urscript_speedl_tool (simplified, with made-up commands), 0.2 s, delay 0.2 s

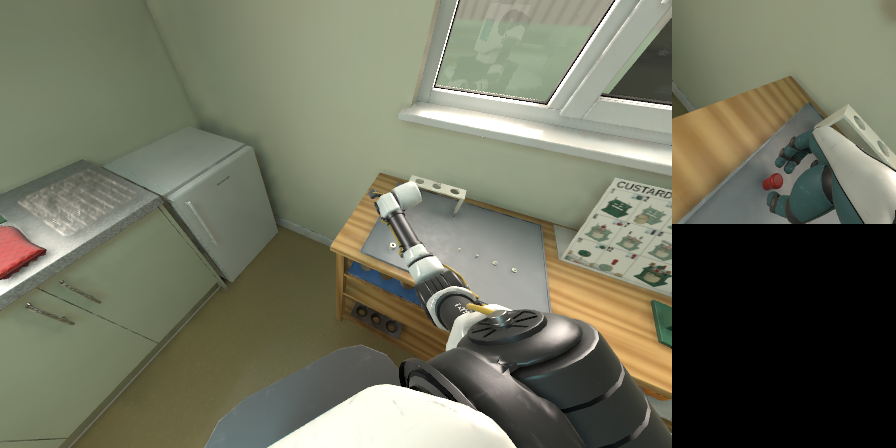R 220 643 620, 0 100 0, 20 0 98, 30, tips 15 24 125, 23 69 126, 6 69 125, -10 40 66, -22 39 60. Base. Head -25 48. Camera 1542, 0 74 67, 100 0 0

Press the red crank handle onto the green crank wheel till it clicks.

speedl(in_tool([0.000, 0.000, 0.006, 0.00, 0.00, 0.00]), a=5)
rq_move(175)
set_thumb([0.000, 0.000, 0.000])
set_index([0.000, 0.000, 0.000])
set_middle([0.000, 0.000, 0.000])
set_ring([0.000, 0.000, 0.000])
set_little([0.000, 0.000, 0.000])
set_base([0.000, 0.000, 0.00])
set_head([0.00, 0.00])
